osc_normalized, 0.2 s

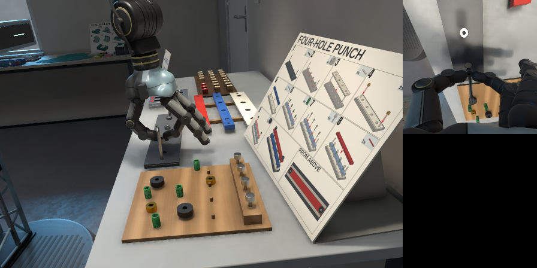R 621 -122 56, 6 0 -100, 99 -9 6, 10, tips 0 -19 158, 30 110 168, 0 15 160, -30 110 168. Base. Camera 768 -801 360, -7 91 -40, 100 4 -8

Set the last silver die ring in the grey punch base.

[-0.007, 0.002, -0.068, 0.000, 0.000, 0.000, 1.00, 0.000, 0.000, 0.000, 0.000, 0.000, 0.000, 0.000, 0.000, 0.000, 0.000, 0.000, 0.000, 0.000, 0.000, 0.000]
